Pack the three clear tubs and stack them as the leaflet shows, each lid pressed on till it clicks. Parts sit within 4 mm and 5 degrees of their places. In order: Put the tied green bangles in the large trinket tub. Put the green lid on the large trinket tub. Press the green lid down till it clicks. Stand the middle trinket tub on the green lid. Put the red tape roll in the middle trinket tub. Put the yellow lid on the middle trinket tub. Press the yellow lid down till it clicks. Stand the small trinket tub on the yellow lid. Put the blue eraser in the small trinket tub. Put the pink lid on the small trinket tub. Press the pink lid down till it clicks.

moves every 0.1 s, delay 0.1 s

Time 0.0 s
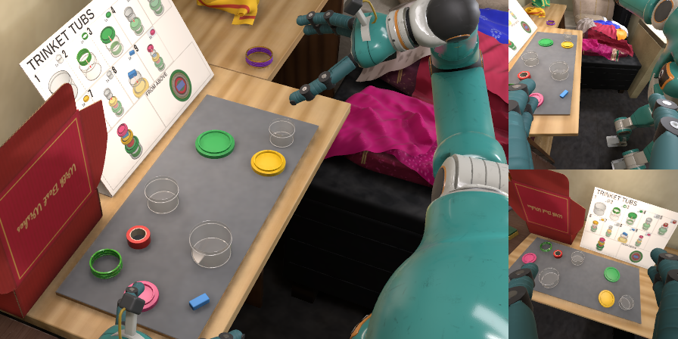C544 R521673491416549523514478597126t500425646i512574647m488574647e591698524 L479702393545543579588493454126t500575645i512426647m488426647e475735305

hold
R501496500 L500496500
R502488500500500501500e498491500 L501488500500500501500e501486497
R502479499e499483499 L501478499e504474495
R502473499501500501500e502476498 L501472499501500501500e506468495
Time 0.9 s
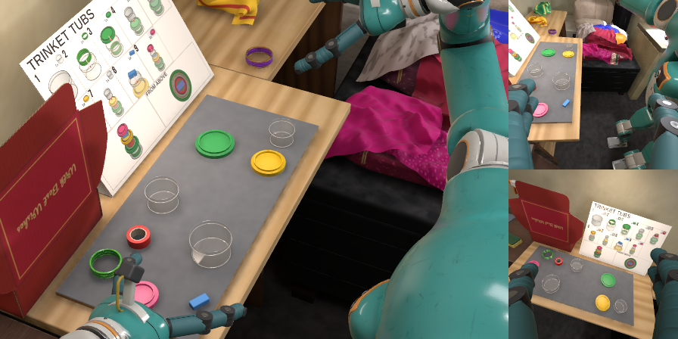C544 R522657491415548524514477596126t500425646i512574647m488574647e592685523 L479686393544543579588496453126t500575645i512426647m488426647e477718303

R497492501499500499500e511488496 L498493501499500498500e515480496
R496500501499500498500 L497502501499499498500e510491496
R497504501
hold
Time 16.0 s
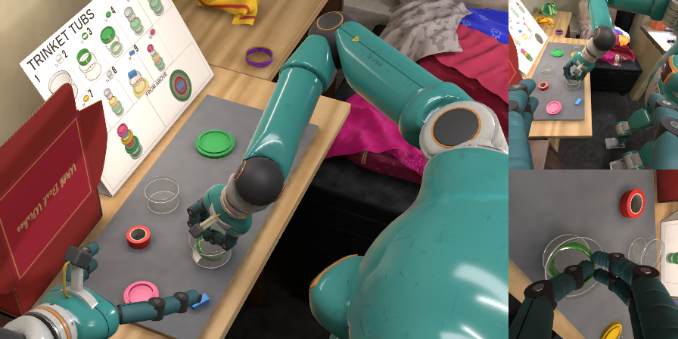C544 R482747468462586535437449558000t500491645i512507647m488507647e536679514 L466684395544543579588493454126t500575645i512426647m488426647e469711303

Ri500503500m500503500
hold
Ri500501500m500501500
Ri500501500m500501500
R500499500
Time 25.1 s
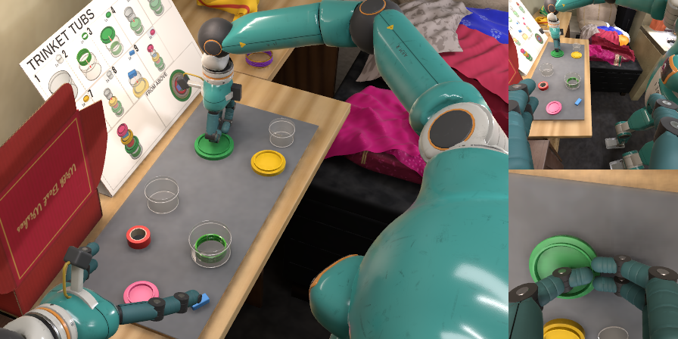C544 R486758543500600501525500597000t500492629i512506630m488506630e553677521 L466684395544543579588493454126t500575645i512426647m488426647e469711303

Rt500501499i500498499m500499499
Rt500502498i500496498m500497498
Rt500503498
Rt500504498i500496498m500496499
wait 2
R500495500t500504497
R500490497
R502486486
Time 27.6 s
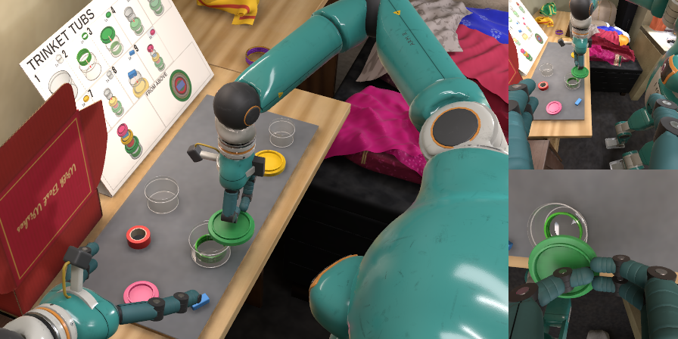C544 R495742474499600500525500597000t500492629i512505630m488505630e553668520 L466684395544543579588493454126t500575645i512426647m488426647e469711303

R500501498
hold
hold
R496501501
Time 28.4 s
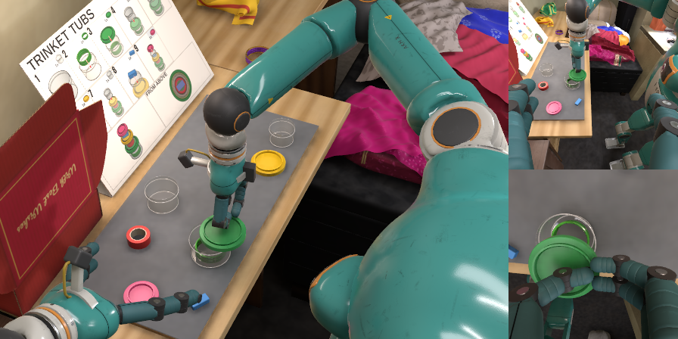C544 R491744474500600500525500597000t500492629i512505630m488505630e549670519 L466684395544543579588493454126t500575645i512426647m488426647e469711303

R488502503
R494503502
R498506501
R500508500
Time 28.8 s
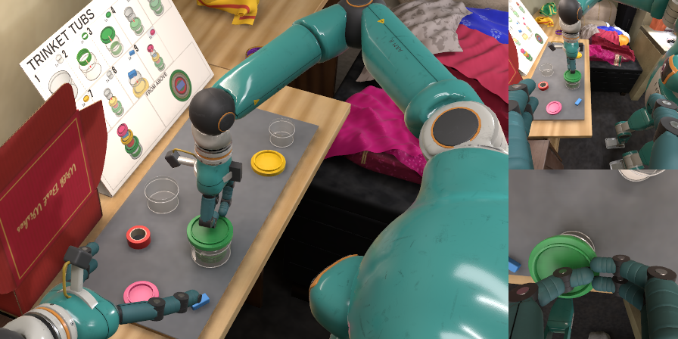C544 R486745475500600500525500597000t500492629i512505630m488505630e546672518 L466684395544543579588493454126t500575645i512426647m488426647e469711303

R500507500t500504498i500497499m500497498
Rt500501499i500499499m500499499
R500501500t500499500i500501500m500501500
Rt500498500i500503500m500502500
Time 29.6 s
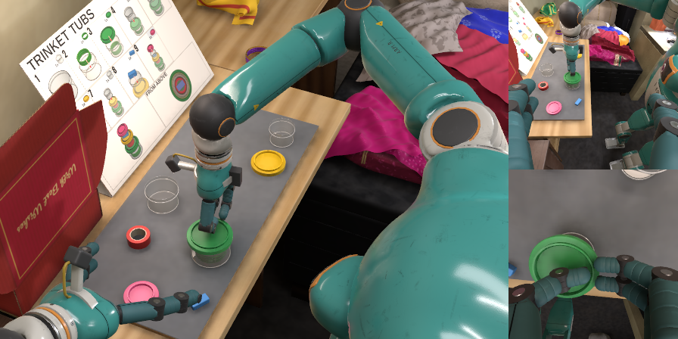C544 R486747475499600500525500597005t500488629i512510630m488510630e545673518 L466684395544543579588493454126t500575645i512426647m488426647e469711303

Rt500499500
hold
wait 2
R500495499
R499491497t500504500i500496500m500496500e497493499
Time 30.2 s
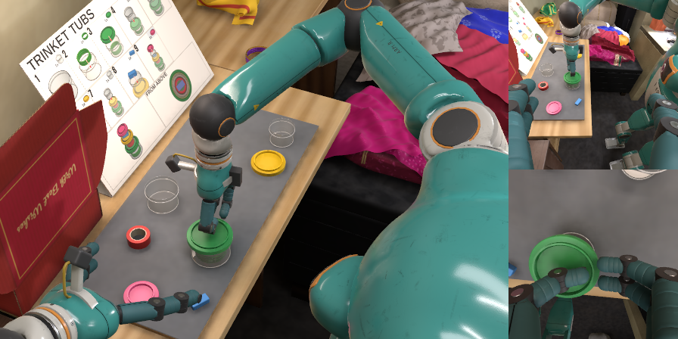C544 R486747475500600500525500597008t500487629i512512630m488512630e545673518 L466684395544543579588493454126t500575645i512426647m488426647e469711303

R498492490t500505500i500495500m500495500
R496497483500500499500t500505500i500495500
R495501482t500504500i500495500m500495500
R496504485t500504500i500496500m500496500
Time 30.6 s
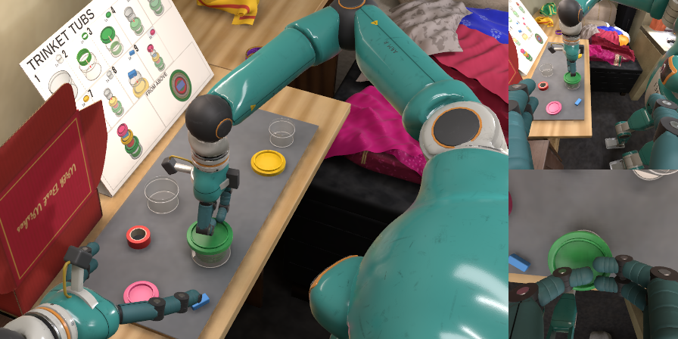C544 R485745470500600500525500597000t500492629i512507631m488508630e542672517 L466684395544543579588493454126t500575645i512426647m488426647e469711303

R498507492t500501499i500499499m500499499
R500508498t500503498i500497498m500497498
R500509500t500504497i500496498m500496498
R500508500
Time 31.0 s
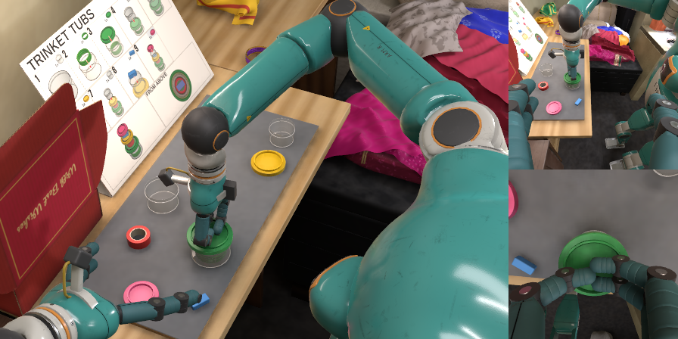C544 R484748467500600500525500597000t500494628i512504630m488505630e539674516 L466684395544543579588493454126t500575645i512426647m488426647e469711303

R500508500
R500510500
hold
hold
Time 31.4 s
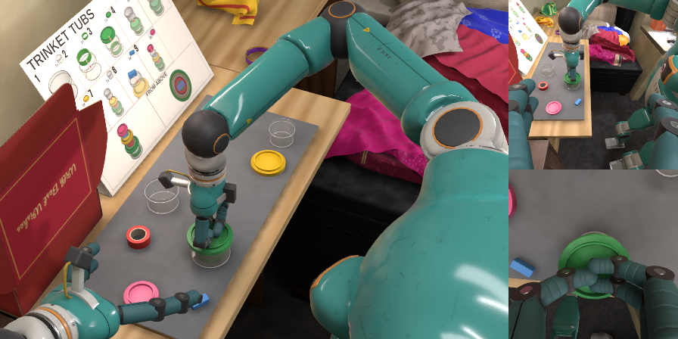C544 R484749467500600500525500597000t500495627i512503628m488502628e539675515 L466684395544543579588493454126t500575645i512426647m488426647e469711303

hold
hold
R501503501
R501497501500500500500
R498490505501501502500
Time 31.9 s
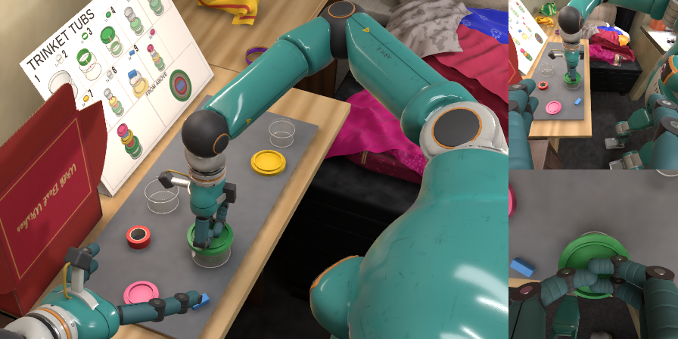C544 R484748467500600500525500597000t500495627i512503629m488503629e538675515 L466684395544543579588493454126t500575645i512426647m488426647e469711303

R494485510501502505500
R490489515502503507500t500499500i500501500m500501500
R488496519503504508500t500497501i500504501m500504501
R487499521503504509500t500487502i500514501m500514501
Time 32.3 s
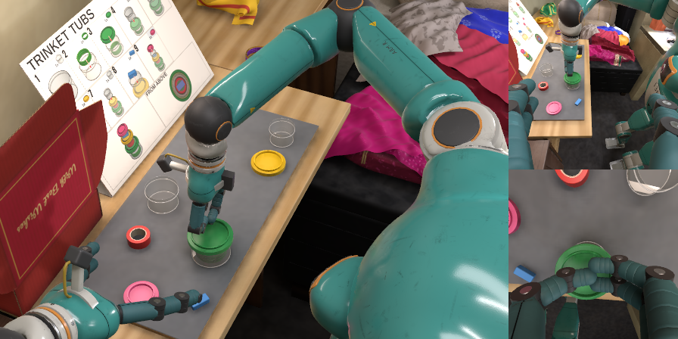C544 R481744472492600503528499596000t500494628i512504630m488504630e541673517 L466684395544543579588493454126t500575645i512426647m488426647e469711303

R486499522503504510500t500495501i500506501m500506501
R486499522504504510500t500490501i500511501m500511501
R487500521504504510500t500497500i500503500m500503500
R487500521503504510500t500489500i500511500m500511500
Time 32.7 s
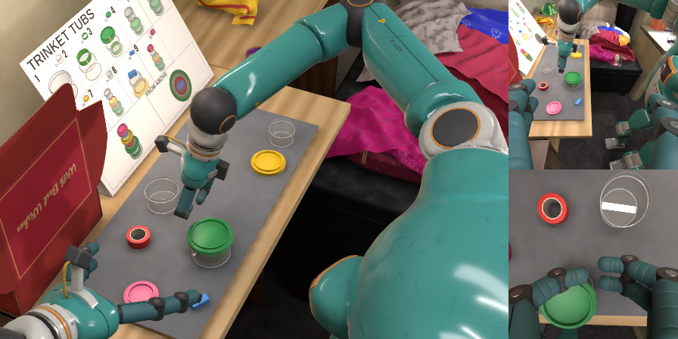C544 R474743481479597509534498594013t500485630i512514631m488514631e546672519 L466684395544543579588493454126t500575645i512426647m488426647e469711303

R486499521503504510500t500498500i500502500m500502500
R486499522504504510500t500491500i500509500m500509500
R487500521504504509500t500498500i500502500m500502500e507498502
R490500516503503508500t500490501i500510500m500510500
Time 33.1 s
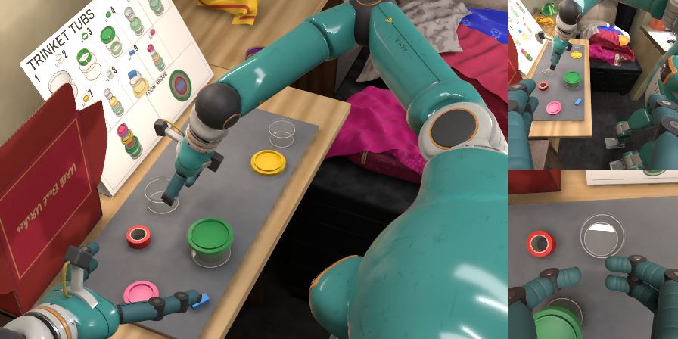C544 R468743491465592516540499592027t500477630i512522631m488521631e550672520 L466684395544543579588493454126t500575645i512426647m488426647e469711303

R493500511502502506500t500487505i500516508m500516508
R497501506t500483513i500518515m500518515
Rt500484514i500513512
Ri500506507m500506507
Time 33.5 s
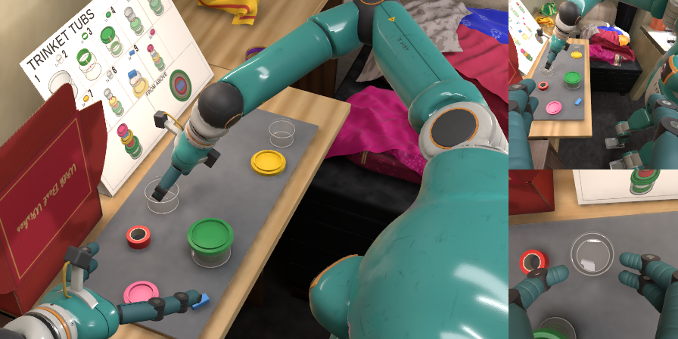C544 R465743495460589519542500591061t500461639i512539642m488539642e552672520 L466684395544543579588493454126t500575645i512426647m488426647e469711303

Ri500504503m500504503
hold
R495503501
R490506504m500501500
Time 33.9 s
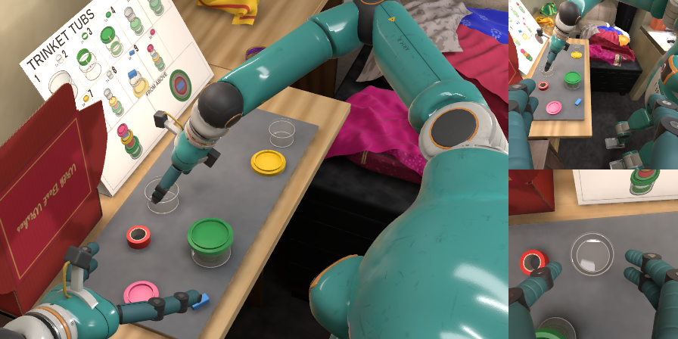C544 R465743495460589519542500591074t500454646i512545647m488545647e552672520 L466684395544543579588493454126t500575645i512426647m488426647e469711303

R488512505499501499500t500499500
R489518505
R493519503500500500500
R497516501t500502499i500498499m500498499
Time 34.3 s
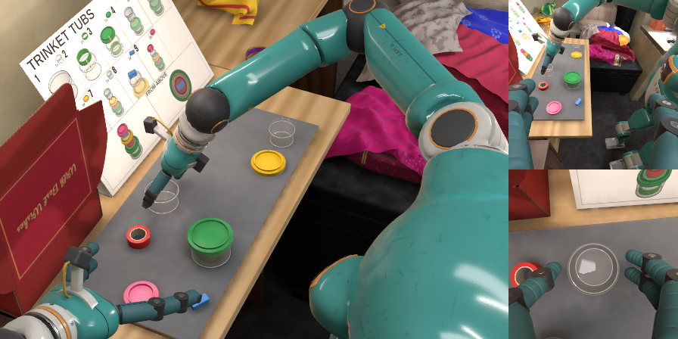C544 R460749497461590518542500591075t500454646i512545647m488545647e548675519 L466684395544543579588493454126t500575645i512426647m488426647e469711303

R500511500t500505495i500495495m500495495
R500506500t500505495i500495494m500495494
R499504500t500505493i500495493m500495493
R500503500t500505493i500496493m500496493
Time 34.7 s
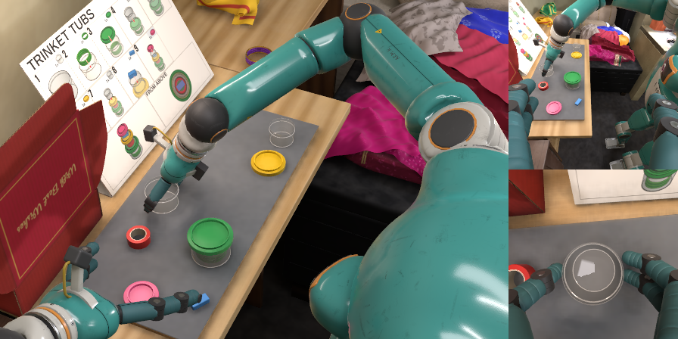C544 R460753497460590519542500591064t500459641i512539642m488540642e547678519 L466684395544543579588493454126t500575645i512426647m488426647e469711303

R500503500i500496493m500496493
R500503500t500502496i500496493m500496493
Rt500500501i500496494m500500501
Rt500498504i500499500m500499500
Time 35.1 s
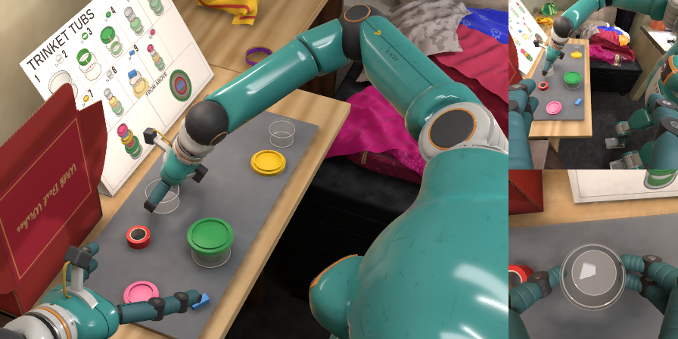C544 R460755497460590519542500591055t500462635i512534633m488535633e547679519 L466684395544543579588493454126t500575645i512426647m488426647e469711303

Rt500502504m500497500
Rt500506501i500498502m500495498
Rt500507500i500495500m500494499
Rm500495499
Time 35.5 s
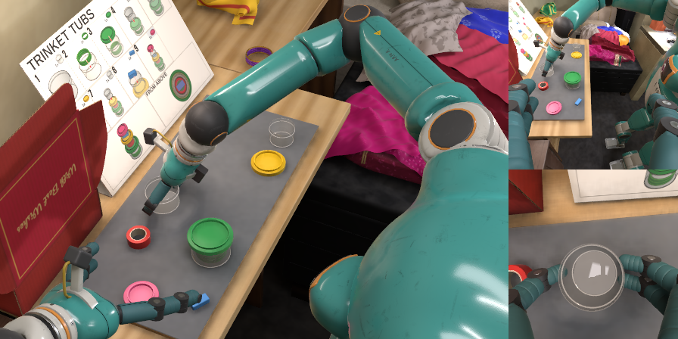C544 R460755497460590519542500591054t500463639i512533634m488534634e547679519 L466684395544543579588493454126t500575645i512426647m488426647e469711303

Rt500507496i500495496m500493496
R500496500
R500490500i500496497
R503481496500501500500i500497499m500495498
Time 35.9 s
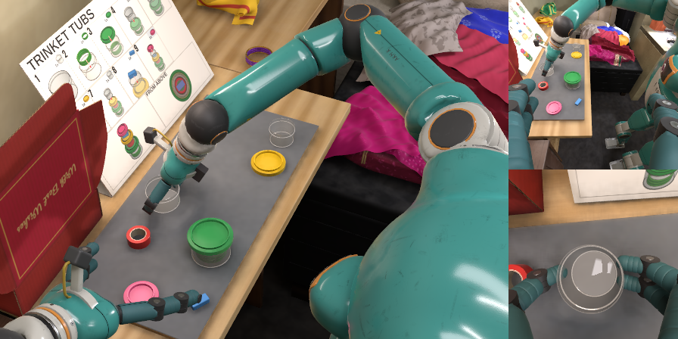C544 R460753497460590519542500591053t500462637i512531631m488533632e547679519 L466684395544543579588493454126t500575645i512426647m488426647e469711303

R507473491500503500500
R516474482500504500500
R525481472500504499500
R530486466500504499500e500491500
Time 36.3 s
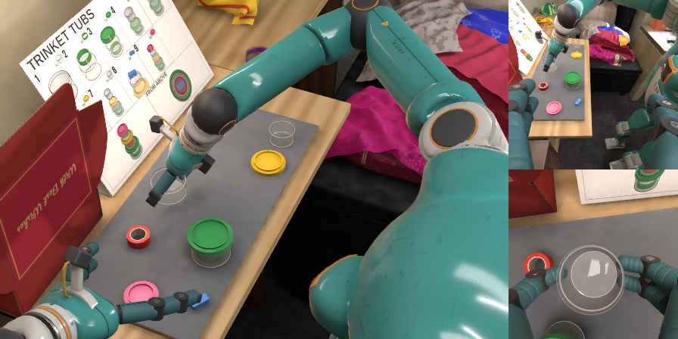C544 R465743491461590520546500589053t500463636i512532631m488533632e549674519 L466684395544543579588493454126t500575645i512426647m488426647e469711303

R531487464500505500500
R531489463500505500500
R531490463500505499500
R529496466500504499500
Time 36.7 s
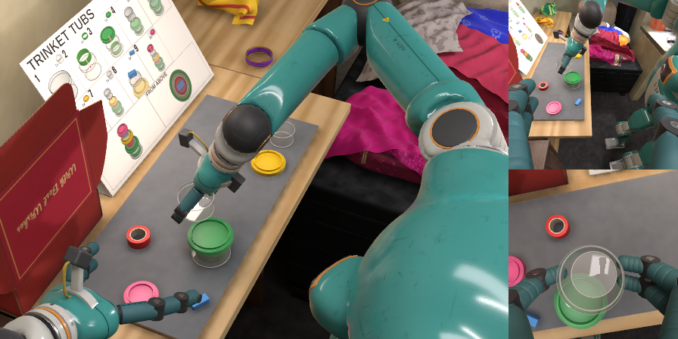C544 R479737475462590523552500585053t500463636i512532631m488533632e548672519 L466684395544543579588493454126t500575645i512426647m488426647e469711303

R525502471500504499500
R519506479500503499500
R511506487
R505504493500501500500
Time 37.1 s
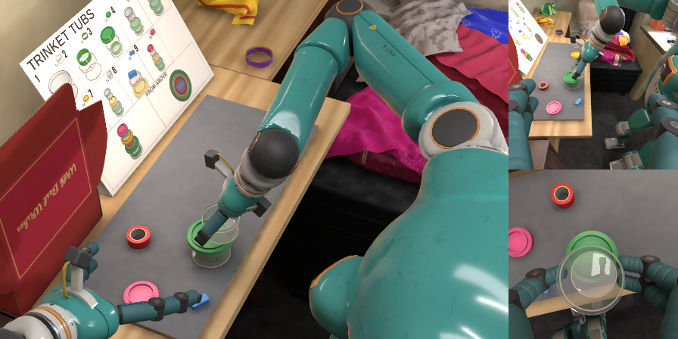C544 R488738464464590525557500582053t500463636i512532631m488533632e542675517 L466684395544543579588493454126t500575645i512426647m488426647e469711303

hold
hold
R497501503
R494502505499500500500
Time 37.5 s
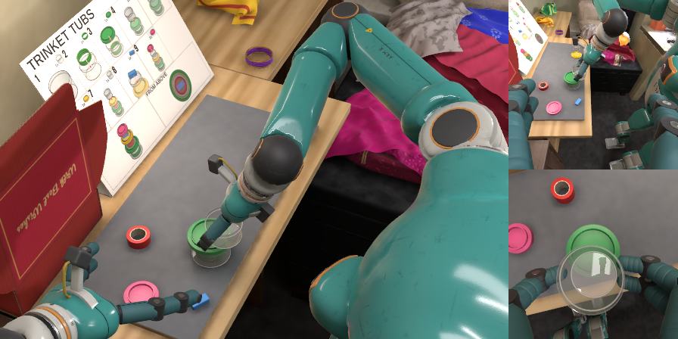C544 R489739463464590525557500582053t500463636i512532631m488533632e540676516 L466684395544543579588493454126t500575645i512426647m488426647e469711303

R490503508497500502500
R487503510497500503500
R489503509498500502500e508496503
R492503506
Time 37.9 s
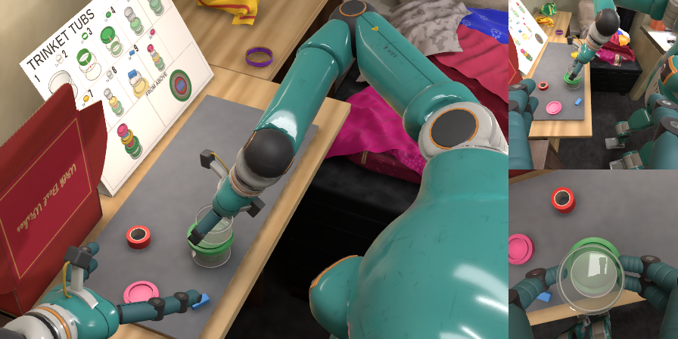C544 R484740467462590522557504582053t500463636i512532631m488533632e544676518 L466684395544543579588493454126t500575645i512426647m488426647e469711303

R496504503499500501500
R499506501
R500506500
R500507500t500507498i500498500m500497500
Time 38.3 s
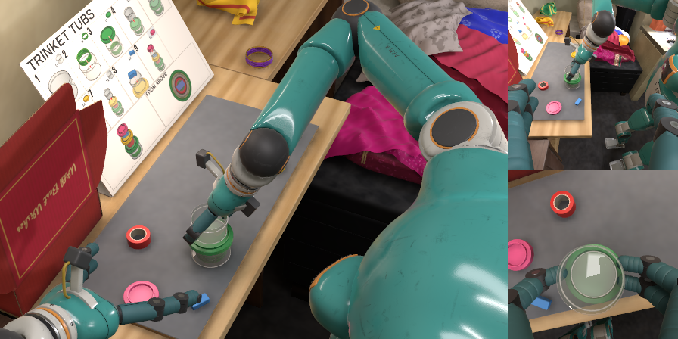C544 R483742468461589521557505582053t500463636i512532631m488533632e545676518 L466684395544543579588493454126t500575645i512426647m488426647e469711303

R500504500t500502500i500499500m500499500
R501500500t500499501i500501501m500501501
R501498499t500497503i500502503m500502503
R501498499t500497504i500503505m500503505
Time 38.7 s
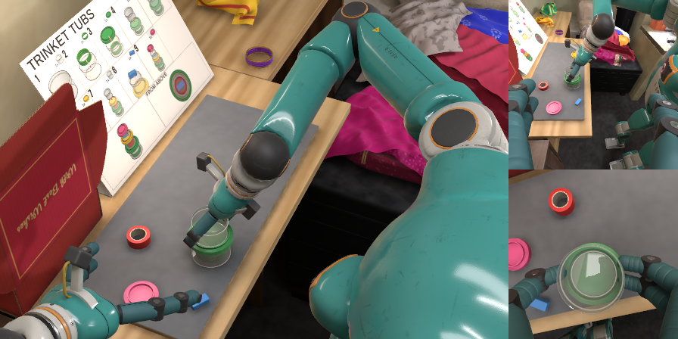C544 R483743468461589521557505582055t500461637i512533632m488534633e545677518 L466684395544543579588493454126t500575645i512426647m488426647e469711303

R501498499t500495506i500504507m500504507
R501498500t500492508i500508511m500507511
Rt500494505i500507509m500506508
R500499500t500498502i500507506m500507506
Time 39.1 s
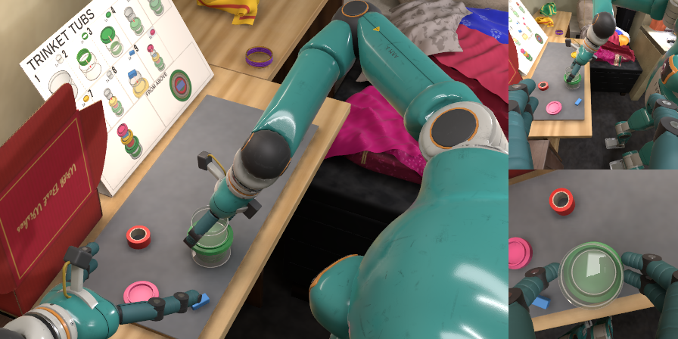C544 R484742468461589521557505582071t500454645i512541643m488542643e545676518 L466684395544543579588493454126t500575645i512426647m488426647e469711303

Ri500504503
Ri500503501m500502501
Rt500499499
R500498500t500499500
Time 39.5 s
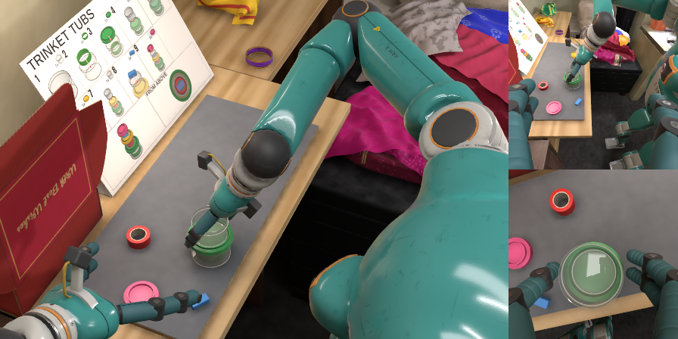C544 R484742468461589521557505582076t500453646i512546647m488547647e545676518 L466684395544543579588493454126t500575645i512426647m488426647e469711303

R500492500
R500484500500499500500
R499473500
R492470500501498499500
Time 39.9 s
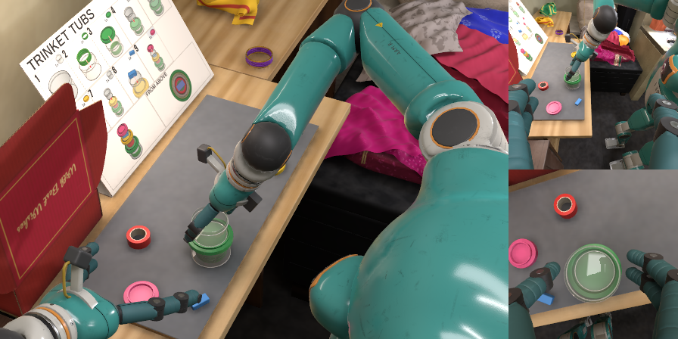C544 R484737468461589521557506582078t500452646i512547647m488547646e545674518 L466684395544543579588493454126t500575645i512426647m488426647e469711303

R477480502502497499500
R462494503502497499500t500506495i500493494m500493494
R455509504501497499500t500511490i500488487m500488487e475507489
R457521504501496499500t500511487i500487485m500487485
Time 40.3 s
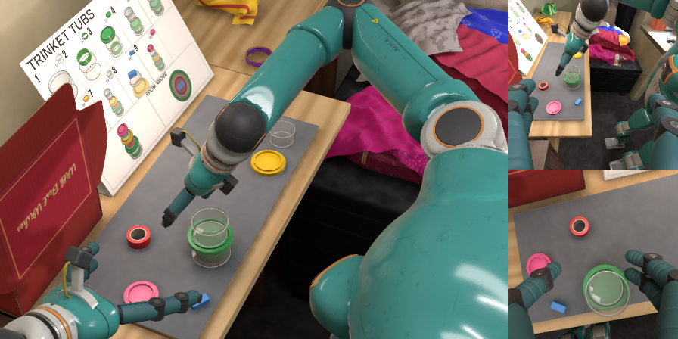C544 R472731469461590522553503584069t500456643i512542643m488542643e541671516 L466684395544543579588493454126t500575645i512426647m488426647e469711303

R467529503502496500500t500509492i500499500m500499500
R478530502502497500500t500503500i500501503m500500503
R488524501501498500500t500498501i500498496m500498496
R495515500t500499498i500496493m500496493
